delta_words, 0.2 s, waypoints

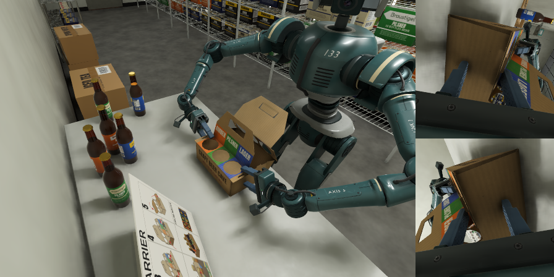R 14 634 733, 53 38 -76, -15 92 36, 54. L 142 634 532, -50 39 78, -22 -92 32, 53. Base. Camera 1507, 1 65 76, 100 -1 0

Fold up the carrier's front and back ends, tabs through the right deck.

R right 2 down 5 near 1 tipnear 1 close 4 L down 5 away 2 tipleft 1 close 2 B500500500
